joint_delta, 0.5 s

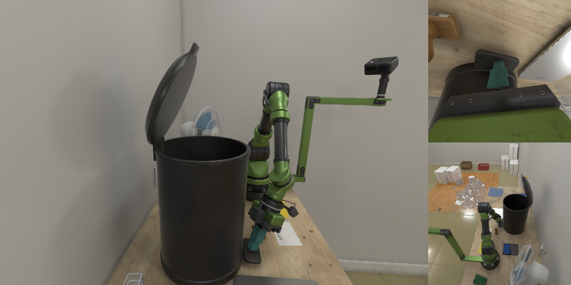R joints -10 26 -8 119 -45 33 85, 402 -55 43, 20 -34 -92, 86 51 0, 0. Camera 945 -150 503, -96 -5 -26, -6 100 2

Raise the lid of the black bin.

R407361470500389679498500
